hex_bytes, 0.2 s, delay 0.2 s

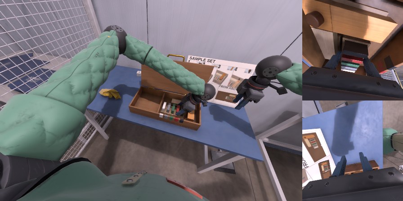R 452 410 343, 0 100 0, -31 0 -95, 40. L 181 536 405, -45 88 15, -31 0 -95, 67. Base. Head 12 48. Camera 589, 0 74 67, 100 1 0

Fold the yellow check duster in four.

800800800800800800A297A580174F800800800646800800800800800
